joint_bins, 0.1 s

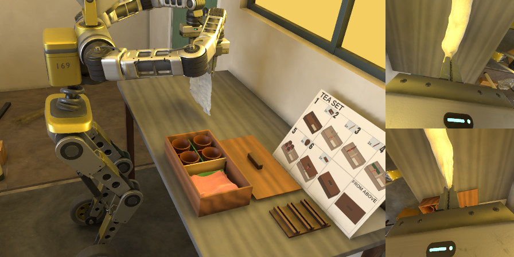R joints 100 30 -83 88 -82 103 -34, 474 -127 242, -1 0 -100, 100 4 -1, 2. L joints 104 23 -88 86 103 -98 -24, 464 74 243, 0 0 -100, -100 -4 0, 2. Torso joints 364. Base. Camera -58 -1337 803, 31 79 -53, 94 -32 7

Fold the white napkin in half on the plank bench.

129 126 128 122 127 129 124 0 128 126 128 121 128 126 123 8 128 128 128 128
